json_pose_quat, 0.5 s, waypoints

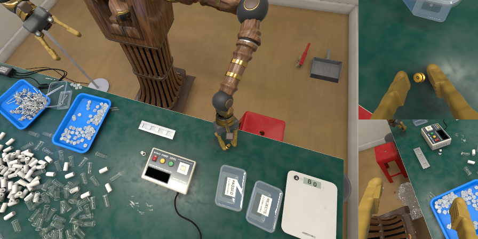R 399 -41 318, 22 74 -64, 82 -49 -28, 100. L 488 608 33, 43 34 -83, 62 -79 -1, 28. Camera 710 538 757, -34 -20 -92, -33 94 -9
{"right": {"position": [0.399, -0.041, 0.318], "rotation": [0.314, -0.814, -0.396, -0.288], "gripper": 0.100}, "left": {"position": [0.488, 0.608, 0.033], "rotation": [0.096, -0.906, -0.311, -0.271], "gripper": 0.028}}

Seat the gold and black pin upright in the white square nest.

{"right": {"position": [0.399, -0.041, 0.317], "rotation": [0.313, -0.814, -0.396, -0.289]}, "left": {"position": [0.489, 0.609, 0.033], "gripper": 0.000}}
